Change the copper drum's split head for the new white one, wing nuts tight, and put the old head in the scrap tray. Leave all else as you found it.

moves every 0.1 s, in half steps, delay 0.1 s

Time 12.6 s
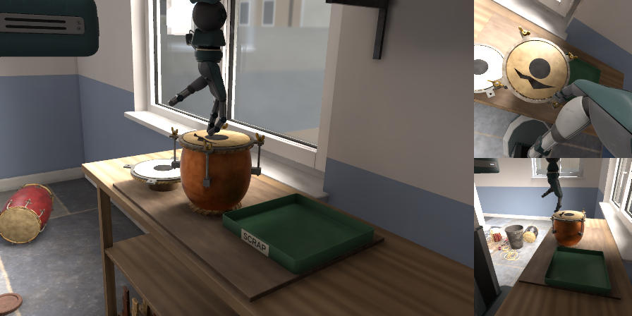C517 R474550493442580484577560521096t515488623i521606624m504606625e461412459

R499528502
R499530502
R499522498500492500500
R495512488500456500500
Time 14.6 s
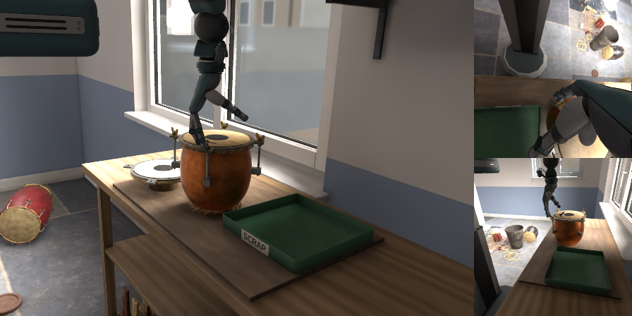C517 R493555484560580501420560498096t515488623i521606624m505608625e464415459

R510500536500398500500
R504500526500434500500
R503500511502474499500
R501498504502496499500m498494501
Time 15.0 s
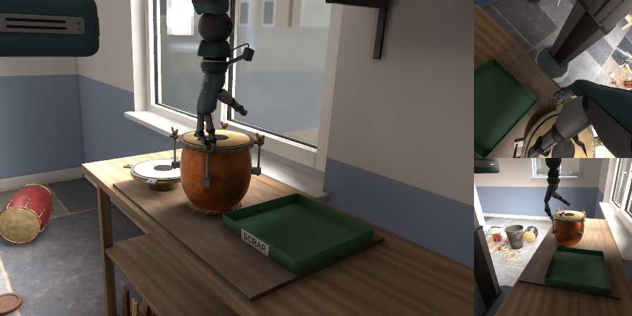C517 R495556492545580539439560448096t515488623i521606624m505607625e465416460

hold
hold
hold
hold
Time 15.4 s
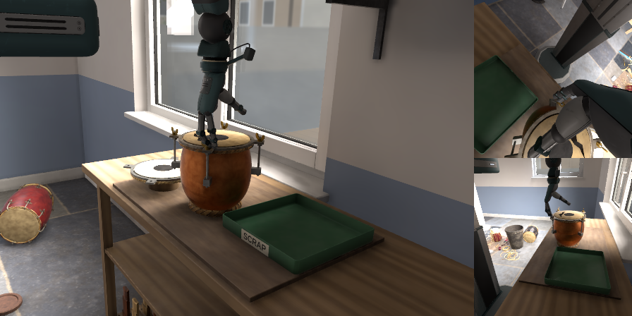C517 R495555492545580540440560448096t515488623i521606624m504606625e465416460

hold
R503492484500550500500m499496501
R504486468500600500500
R497482461500624500500
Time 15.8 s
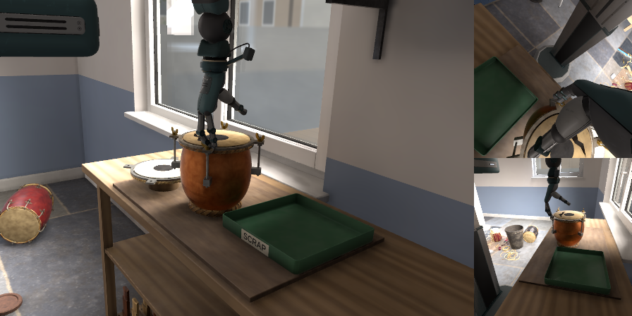C517 R496554490553580528430560462096t515488623i521606624m504605626e464415459

R491482462500624500500
R483486466500622500500m500501500
R476492470500622500500m500503499
R470496476500622500500m501504499
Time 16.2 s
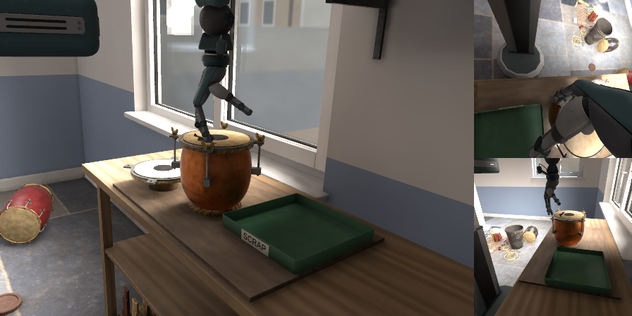C517 R493551480556580477427560531096t515488623i521606624m503603626e464412457

R466498481500622500500
R462500488500622500500
R461500496500622500500
R462500507500622500500
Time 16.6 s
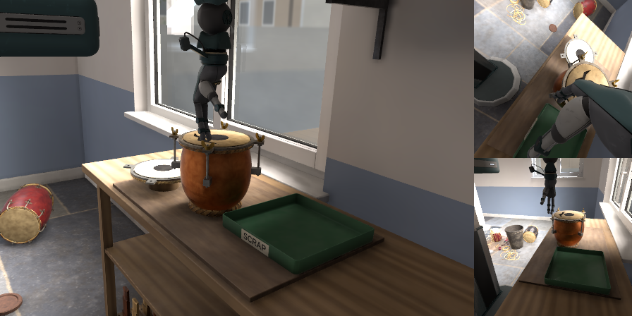C517 R486551476523580445470560574096t515488623i521606624m504606625e464411456

R464500514500622500500
R467500519500622500500
R473500525500622500500
R480500531500622500500
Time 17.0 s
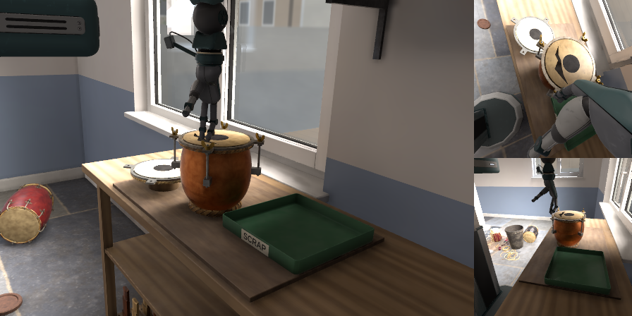C517 R476551478472580447538560570096t515488623i521606624m504606625e463410456

R487500536500622500500
R497500537500622500500
R503498537500622500500
R511498533500622500500
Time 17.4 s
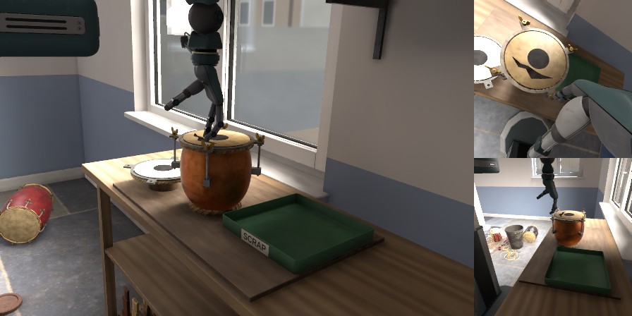C517 R472551487441580489578560515096t515488623i521606624m504606625e461410457

R518500529501622498500
R524500524500622500500
R530500520500622500500
R532500510500622500500
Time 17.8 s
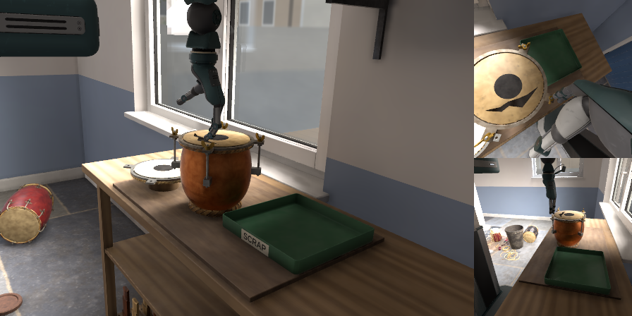C517 R476551495454580539561560449096t515488623i521606624m504606625e460411458

R535502502500622500500
R535512494500622500500
R533522489500606500500
R517522499500524500500
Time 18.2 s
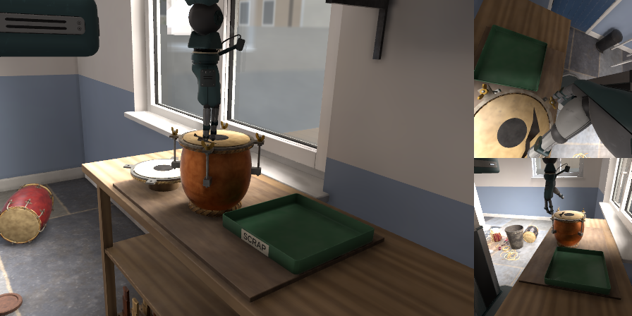C517 R486552497507580560491560421096t515488623i521606624m504606625e462413459

R498516512500434500500
R486508519500388500500
R481502519500378500500
R474500517500378500500
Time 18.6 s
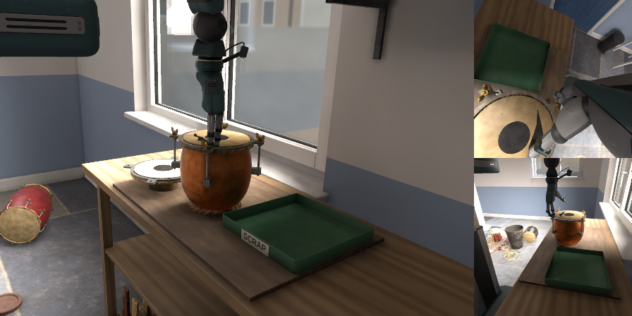C517 R484555499480580556526560424096t515488623i521606624m504607625e463416460

R468500515502378499500
R465500504502378499500
R464500493502378499500m502496501
R468500482500378500500
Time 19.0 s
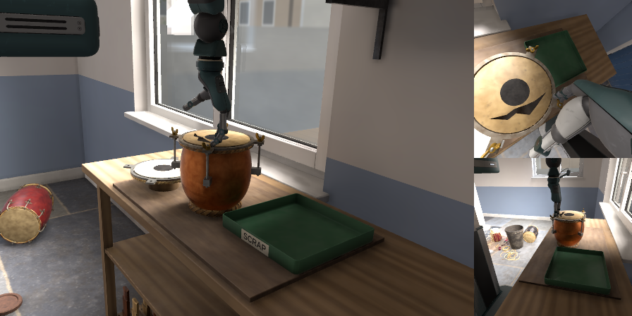C517 R477555499444580521575560472096t515488623i521606624m503609625e462416461

R473500473500378500500m502495501
R480500464500378500500m502494501
R487500460500378500500
R496500459500378500500m501494501
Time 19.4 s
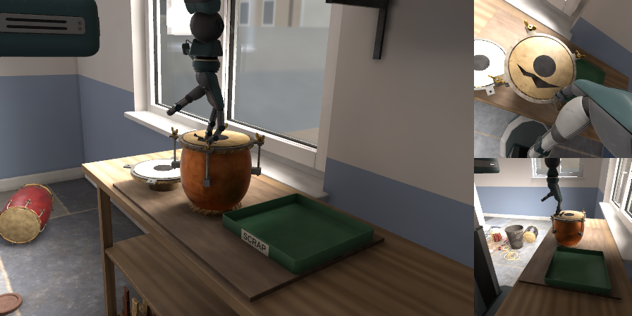C517 R472555492445580476573560533096t515488623i521606624m504609625e461415461

R504500459500378500500
R514498462500378500500
R521498465498378499500m501495501
R530500471498378499500
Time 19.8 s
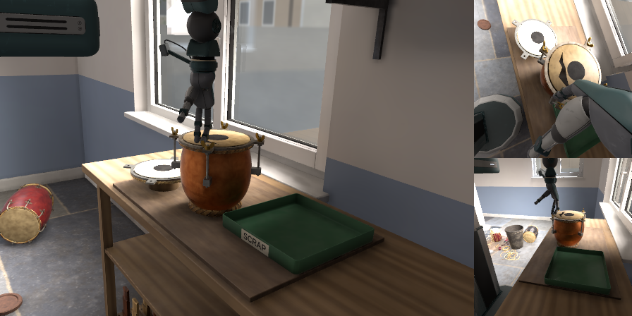C517 R474555483485580442521560578096t515488623i521606624m505607625e461415461

R537500476498378499500m500495501
R540500485498378499500
R541498496498378499500
R542498507498378499500
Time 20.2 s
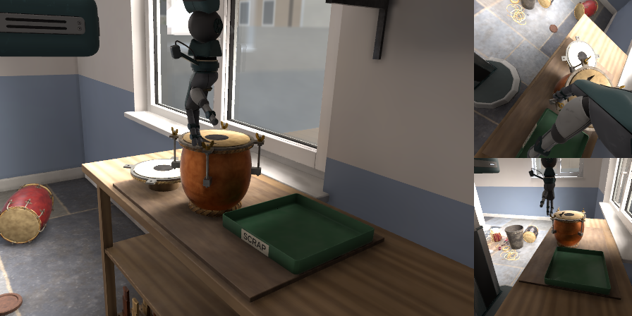C517 R485555479541580456446560559096t515488623i521606624m505606625e463414459

R541500515500378500500
R537500524500378500500m499496501
R532500533500378500500
R523500541500380500500
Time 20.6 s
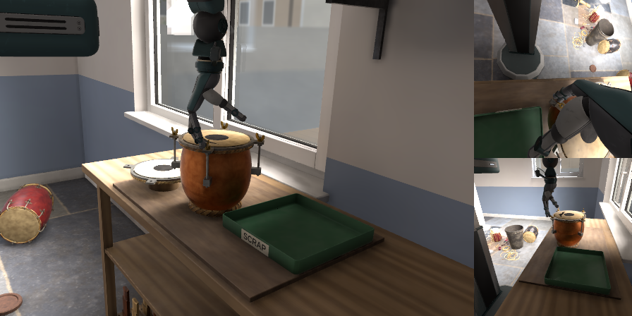C517 R492555483560580497420560504096t515488623i521606624m505606625e464415459

R514500542500388500500
R508500530501428498500
R502500513502472499500
hold
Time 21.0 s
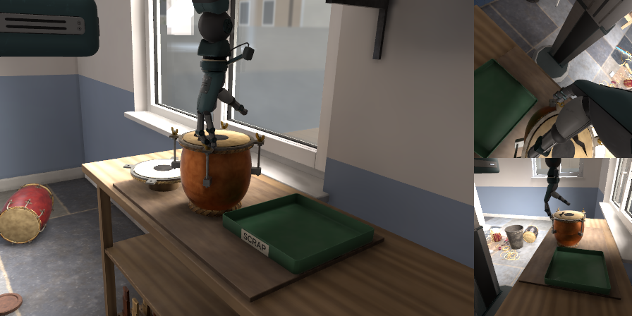C517 R495555492546580538438560449096t515488623i521606624m505606625e465416459

hold
R502492486500550500500m498497501
R503486471500600500500
R497482463500622500500
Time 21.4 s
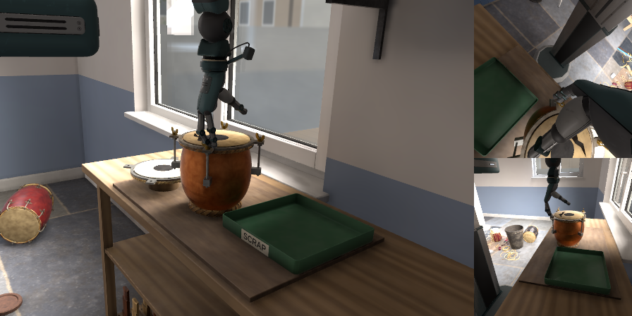C517 R496554490553580528429560463096t515488623i521606624m504606626e464415459

R490482464500624500500
R483486466500624500500m500499500
R476492468500622500500m501502499
R470496474500622500500m501503499
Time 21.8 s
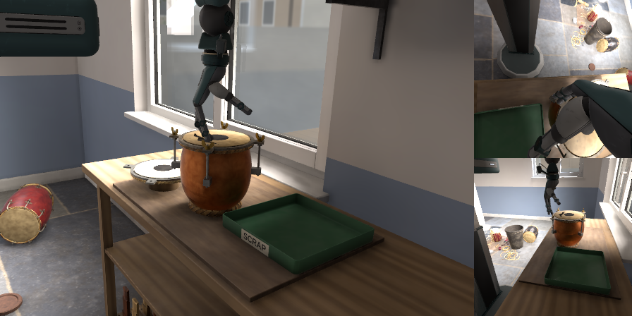C517 R493551480555580476427560532096t515488623i521606624m503603626e464412456

R466498481500622500500
R463500491500622500500
R461500498500622500500
R462500507500622500500
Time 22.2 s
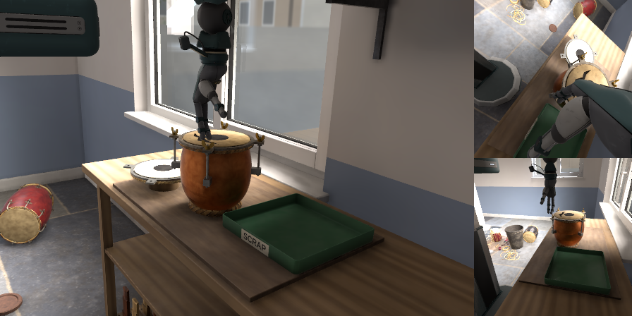C517 R486551476523580445470560574096t515488623i521606624m504606626e464411456

R465500512500622500500
R469500520500622500500
R473500525500622500500
R480500531500622500500
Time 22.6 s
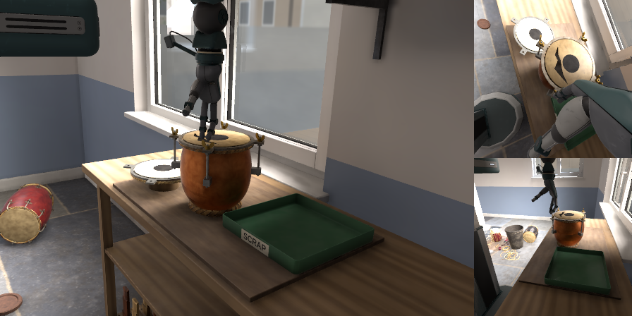C517 R476551478471580447538560570096t515488623i521606624m504606626e463410456

R487500536500622500500
R495500536500622500500
R503500537500622500500
R513500533500622500500
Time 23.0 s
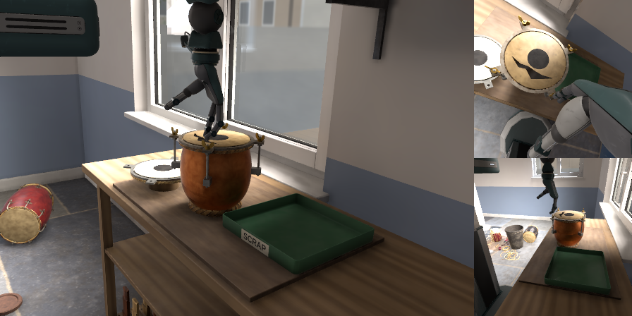C517 R472551487441580488578560515096t515488623i521606624m504606626e461410457

R518500529501622498500
R524500524501622498500
R528500519500622500500
R532500510500620500500
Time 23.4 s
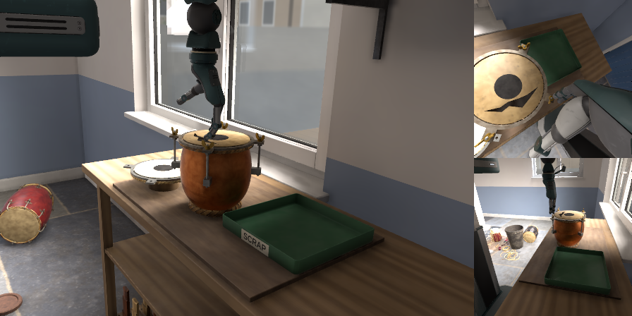C517 R476551495454580539561560449096t515488623i521606624m504606626e460410458

R535502502500622500500
R535510494500622500500
R533520489500606500500
R517522499500524500500
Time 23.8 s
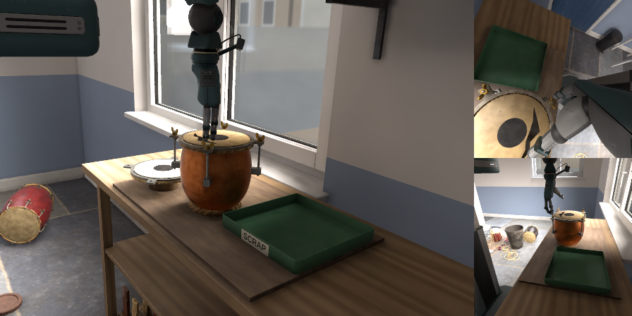C517 R486552497507580560491560421096t515488623i521606624m504606626e462413459

R500516513500436500500
R488508519500388500500
R480502519500378500500
R474500517500378500500
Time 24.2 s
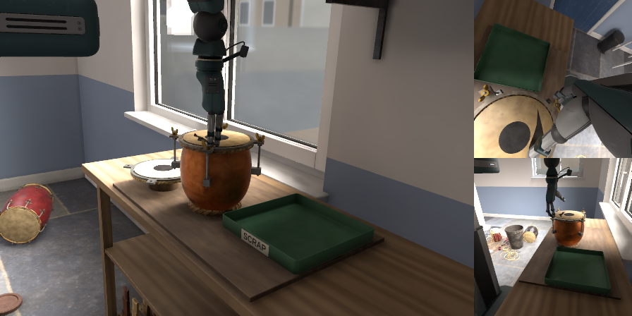C517 R486555499486580558518560422096t515488623i521606624m503607625e463415460

R468500515502378499500m502499500
R465502504502378499500
R464500493502376499500m503497501
R468500482500378500500m503495501
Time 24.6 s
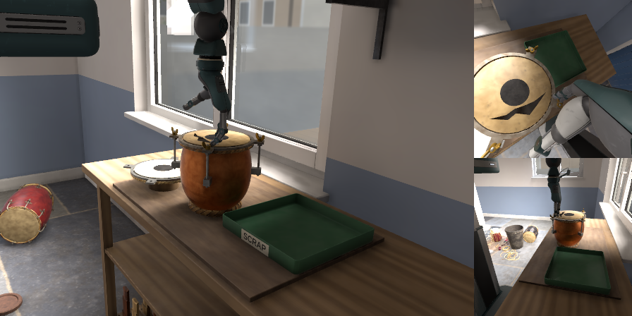C517 R478555499446580527571560464096t515488623i521606624m503610624e462416461

R471500472500378500500
R480500464500378500500m502494501
R486500462500378500500m501494501
R495500461500378500500
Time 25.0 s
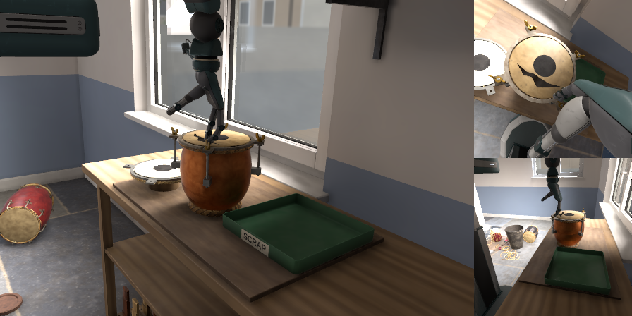C517 R472555492445580475573560533096t515488623i521606624m505609625e461415461

R504500459500378500500m500494501
R514498460500378500500
R524498463498378499500m500495501
R530500471498378499500
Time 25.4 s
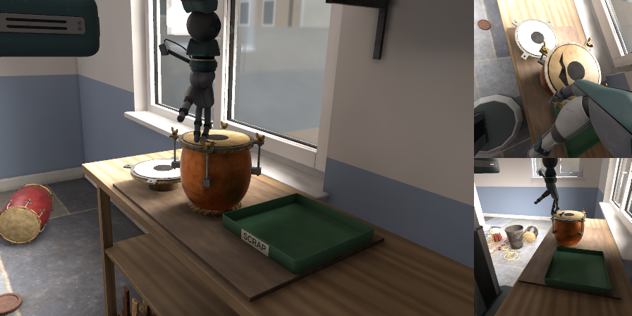C517 R474555483485580442521560578096t515488623i521606624m505606625e461414461

R536500478498378499500
R540500487498378499500m499496501
R544498495498378499500
R542498505500378500500
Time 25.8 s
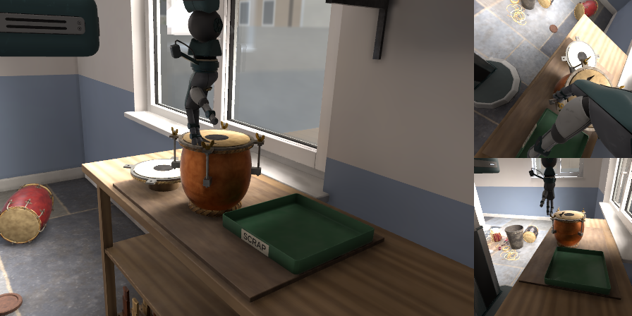C517 R483555479536580452453560565096t515488623i521606624m505606625e462414460

R541500515500378500500m499496501
R536500526500378500500
R531500535500378500500
R523500541500380500500
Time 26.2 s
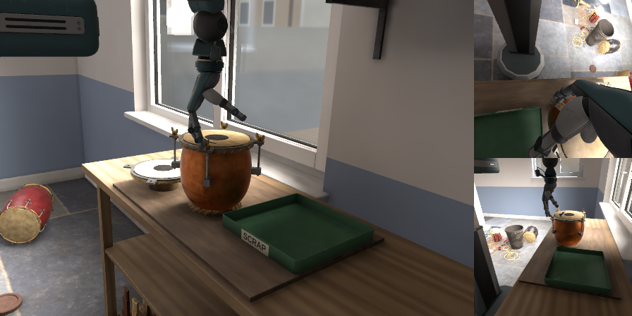C517 R493555484560580503420560496096t515488623i521606624m504606625e464415459

R515500540500386500500
R508500530502428499500
R504500514502472499500
hold
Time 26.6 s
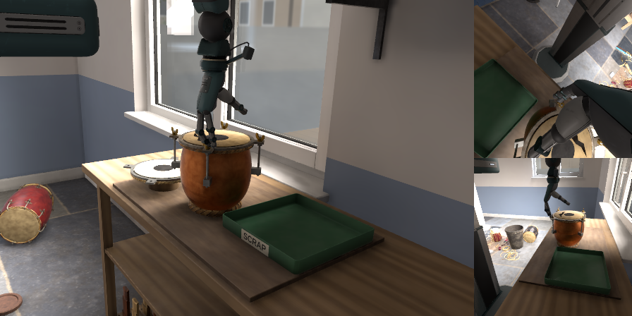C517 R495555492546580538438560449096t515488623i521606624m505606625e464415459

Rm499497501
R500498500500510500500
R502494486500550500500
R503488471500596500500
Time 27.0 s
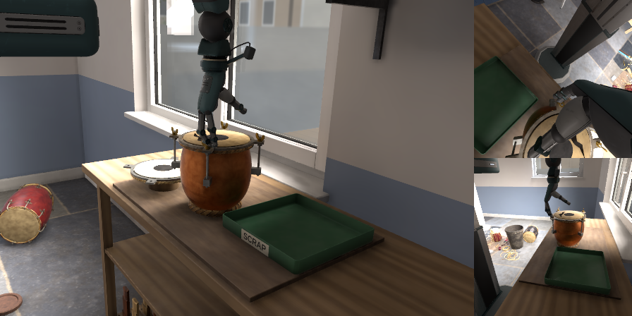C517 R495554491547580536437560451096t515488623i521606624m504606626e464415459

R497482463501618498500m499497500
R490480464501622498500
R483486466500624500500m499500499
R476492470500622500500m500502499
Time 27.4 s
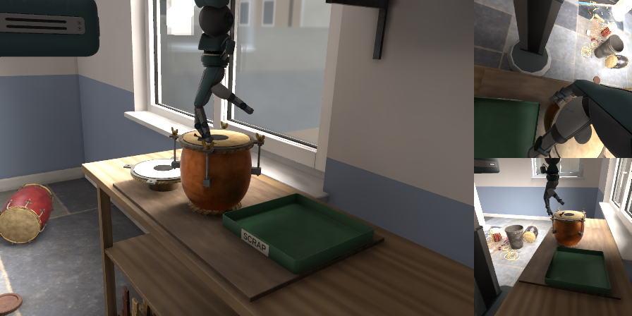C517 R495551482559580489422560515096t515488623i521606624m503603626e464412457

R470496476500622500500m501503499
R466498481500622500500m501502500
R464500489500622500500
R461500496500622500500
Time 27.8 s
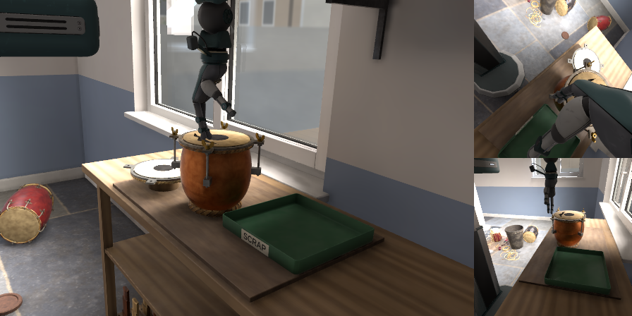C517 R487550476529580447462560570096t515488623i521606624m504606625e464411456

R462500507500622500500
R464500514500622500500
R468500522500622500500
R473500525500622500500
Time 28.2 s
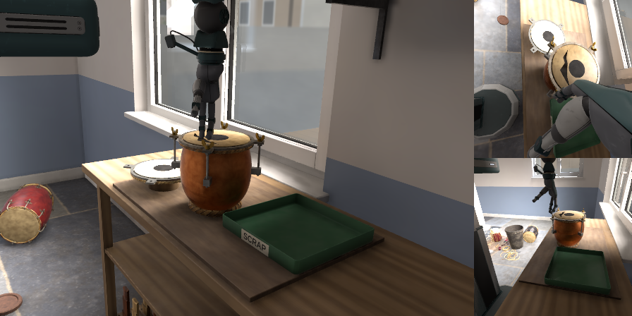C517 R477550478477580444530560574096t515488623i521606624m504606625e463410456

R480500531500622500500
R487500536500622500500
R495500536500622500500
R504500535500622500500
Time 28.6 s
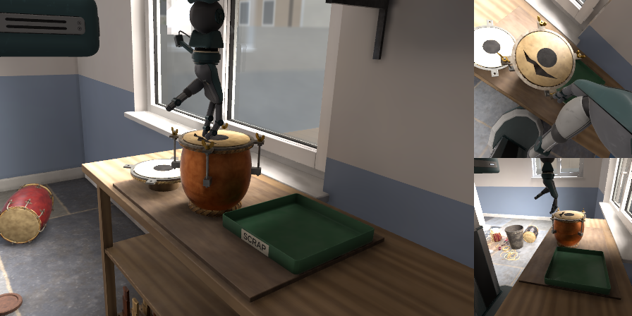C517 R472550485445580476573560532096t515488623i521606624m504606625e461410456

R511500533500622500500
R518500531500622500500
R524500524500622500500
R528500517500622500500
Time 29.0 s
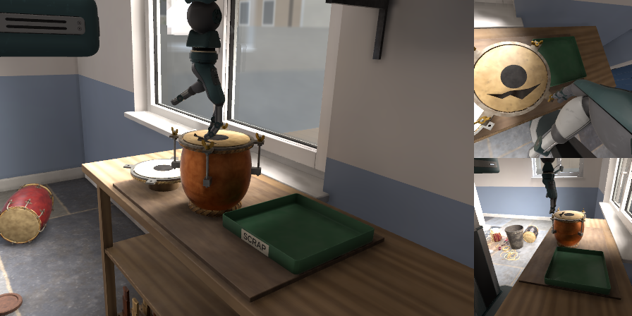C517 R474550494446580528571560463096t515488623i521606624m504606625e460410457

R532500510500622500500
R537502503500622500500
R537512495500622500500
R532520491500606500500
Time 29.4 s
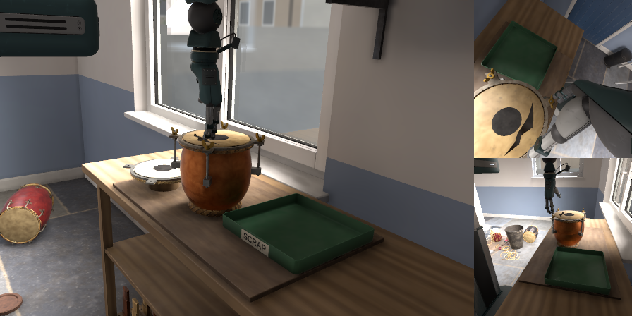C517 R483550497487580559516560422096t515488623i521606624m504606625e460411458

R515522498500524500500
R498516512500434500500
R488508519500388500500
R481502519500378500500
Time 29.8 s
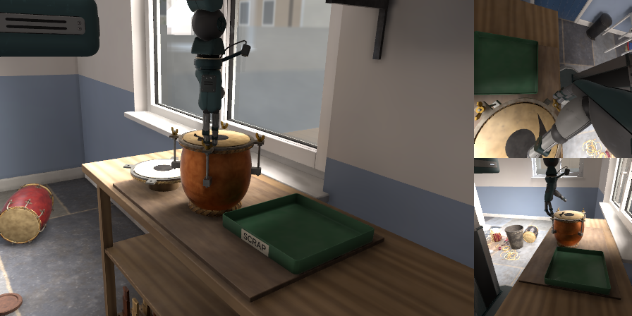C517 R486555498493580559509560420096t515488623i521606624m504606625e463415460

R474500517502378499500
R468500515502378499500
R465500504500376500500
R464500493500378500500m502497501
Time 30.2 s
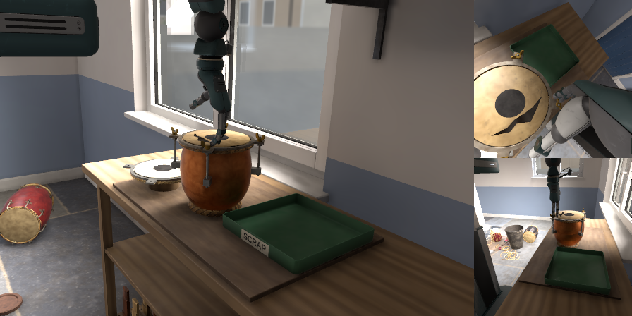C517 R480555500453580538562560449096t515488623i521606624m503609625e463416461

R466500481502378499500m503496501
R471500472502378499500m503495501
R480500464500378500500m502494501
R486500462498376499500
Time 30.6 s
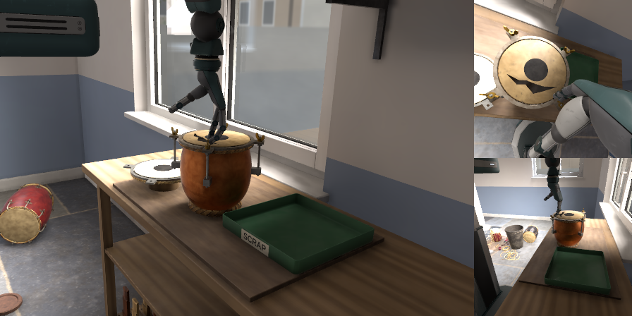C517 R473555494441580489579560516096t515488623i521606624m504609625e461415461

R495500461500378500500m501494501
R504500459500378500500m501494501
R514500460498378499500
R523498465498378499500m500495501
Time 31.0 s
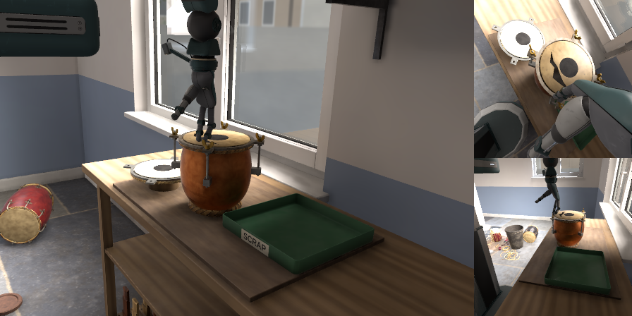C517 R473555485472580447537560571096t515488623i521606624m505607625e461414461

R530498470498378499500
R536500478498378499500
R540500487498378499500
R543500496498378499500m499496501
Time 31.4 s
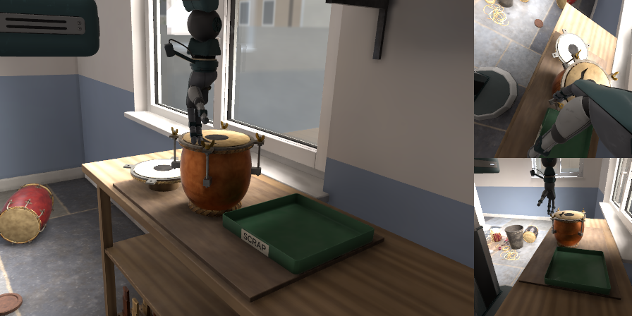C517 R481555479524580445469560574096t515488623i521606624m505606625e462414460

R542500505500378500500
R541500515500378500500
R538498526500378500500
R532498533500380500500
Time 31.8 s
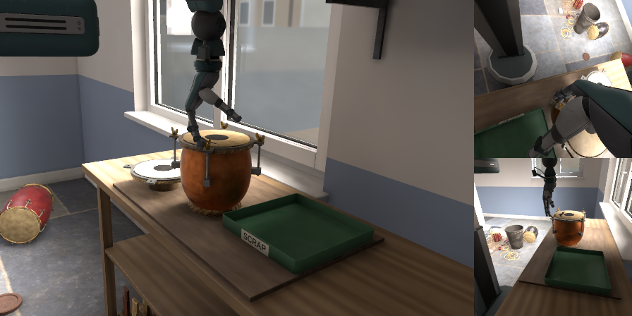C517 R490555481558580484423560522096t515488623i521606624m505606625e463414459

R523500541500378500500m499496501
R515500540500386500500
R508500530502428499500m498496500
R502500513502474499500
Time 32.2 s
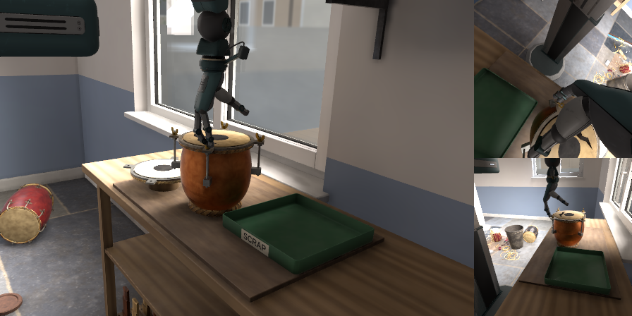C517 R495555490550580533433560455096t515488623i521606624m505606626e464415459

Rm498497500
hold
R500498500500508500500
R502492486500550500500
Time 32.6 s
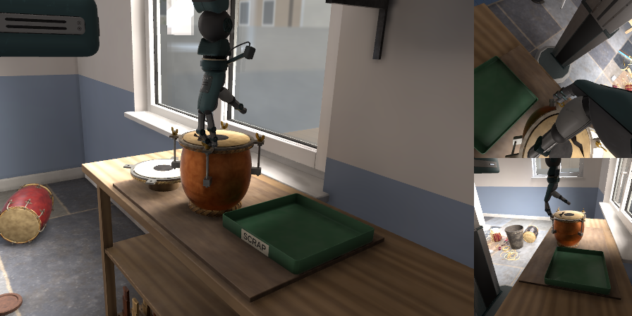C517 R495555492546580539440560448096t515488623i521606624m504605625e464415459

R503486471500596500500m499498501
R499482464500618500500
R492482464500622500500
R483488466500622500500m500499500
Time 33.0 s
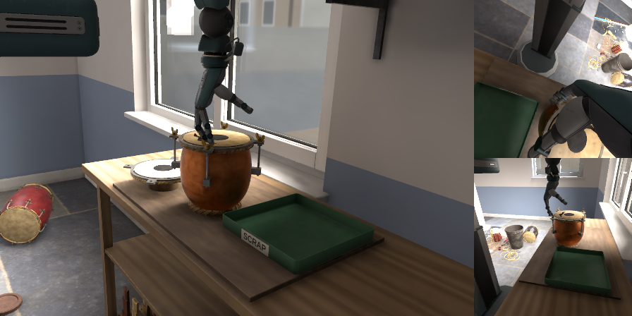C517 R496552486559580509421560488096t515488623i521606624m503605626e464413458

R476492470500622500500m501502499
R468496475500622500500
R464498481500622500500
R462500488500622500500
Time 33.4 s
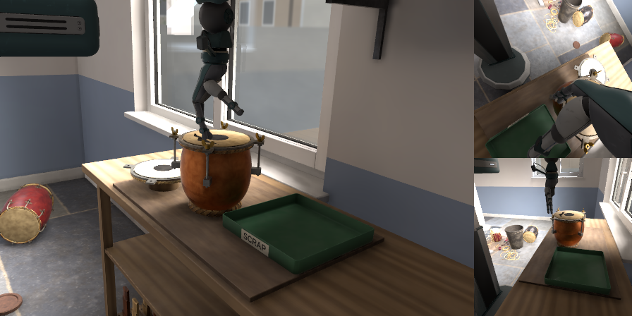C517 R489550477540580455447560560096t515488623i521606624m504606625e463411456

R463500497500622500500
R462500507500624500500
R464500514500622500500
R469500520500622500500
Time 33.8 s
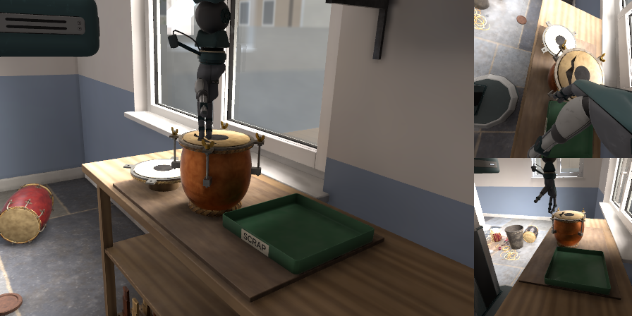C517 R481550476497580440504560580096t515488623i521606624m504606625e463410455

R473500525500622500500
R480500531500622500500
R487500536500622500500
R495500536500622500500
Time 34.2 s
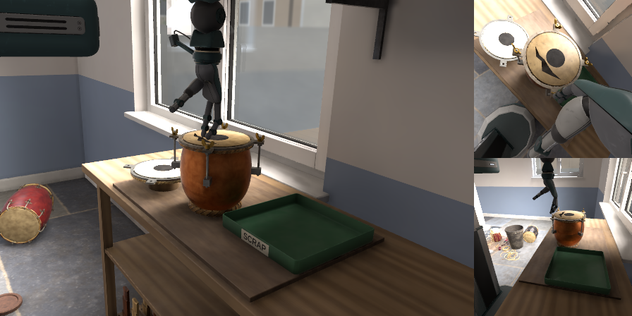C517 R473550482451580464564560547096t515488623i521606624m504606625e462410456

R504500535500622500500
R513500533500622500500
R518500531500622500500
R524500524501620498500
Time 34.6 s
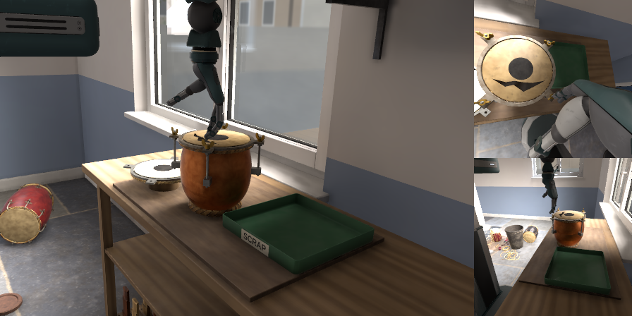C517 R473550492442580515577560479096t515488623i521606624m504606625e461410457

R528500517501622498500
R532500510500622500500
R535502502500622500500
R537510495500622500500
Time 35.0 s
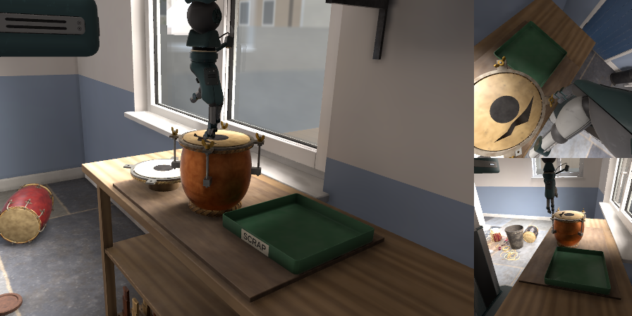C517 R480550497475580555534560428096t515488623i521606624m504606625e460410458

R532520491500608500500
R517522499500526500500
R501516511500440500500
R490508518500394500500
